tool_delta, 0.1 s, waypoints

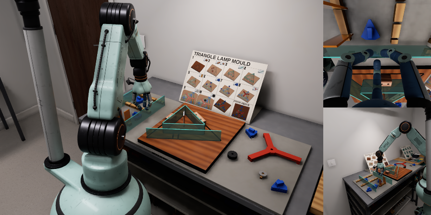R -121 669 1122, 0 100 0, 93 0 38, 19, tips 0 -18 147, 15 8 147, -15 9 147. Base. Camera 756, -2 52 86, 100 5 0

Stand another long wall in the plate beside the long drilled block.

R499500510500500500499i500500500m500500500 B500500500
